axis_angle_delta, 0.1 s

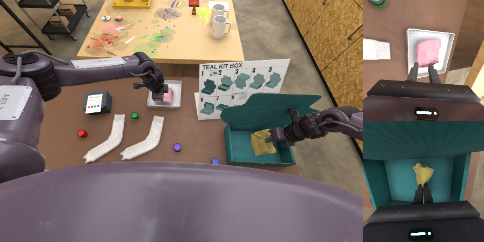R 365 -392 89, 11 16 -98, 6 -99 -15, 3. L 592 130 111, 38 0 -93, 93 -1 38, 26. Base. Camera 119 1 742, 45 2 -89, 5 -100 0

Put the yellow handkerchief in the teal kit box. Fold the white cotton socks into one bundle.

right position: 0.1 -1.3 -1.1; rotation: -0.94 -0.32 -0.07 0.2; gripper: 0.3
left position: 0.0 0.0 0.0; rotation: -1.00 0.04 -0.02 0.1
base: 0.0 0.0 0.0
